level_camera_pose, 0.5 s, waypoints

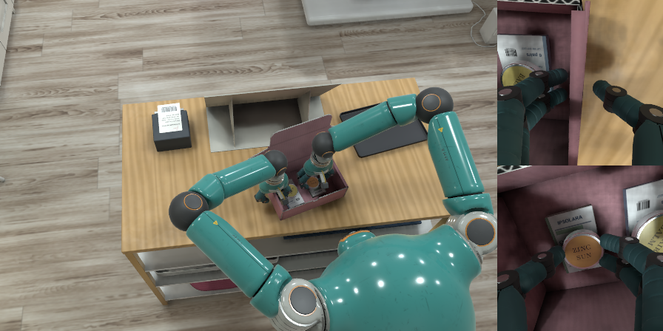R 227 1347 663, 1 100 1, -97 1 -22, 34, tips 0 -24 145, 12 28 146, -12 27 147. L 91 1342 603, 4 100 1, -92 4 -38, 26, tips 0 22 145, 12 -21 147, -12 -21 147. Base. Camera 2203, 1 88 47, 100 -1 0
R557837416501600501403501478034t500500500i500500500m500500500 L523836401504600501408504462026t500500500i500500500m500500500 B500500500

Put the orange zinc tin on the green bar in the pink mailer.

R557838416501600501403501478020t500507498i500494499m500494499
